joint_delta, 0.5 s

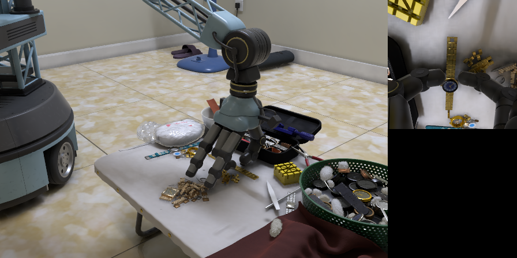R joints -89 82 -41 43 42 66 103, 308 875 263, 5 -4 -100, 73 -68 6, 19, tips 0 -23 158, 30 117 163, 0 19 160, -30 118 162. Torso joints 29. Camera 1136 874 723, -91 -11 -41, -12 99 -1

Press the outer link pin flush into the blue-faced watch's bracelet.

R516516499459497515511499t500501499i500507494m500500500r500506495
